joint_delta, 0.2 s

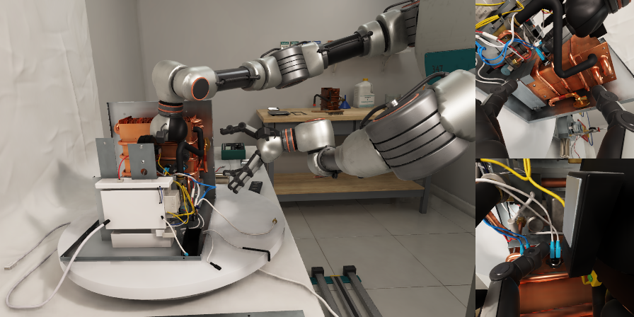R joints 72 11 -77 52 57 -85 44, 774 -194 243, 16 -16 -97, 99 -3 17, 13, tips 0 -15 144, 23 78 145, 0 15 147, -23 85 142. L joints 56 -4 -107 77 -25 -73 -108, 612 -193 280, 94 -28 -20, -1 -59 81, 100, tips 0 60 145, 23 -103 129, 0 -58 147, -23 -102 130. Torso joints 841. Base. Camera 662 613 475, -9 -96 -26, -99 10 -3

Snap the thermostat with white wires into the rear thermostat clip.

R503497505490510501487502t500497500i500504498m500502499r500503498 L500500500501500500500499t500500500i500500500m500500500r500498499 B500500500
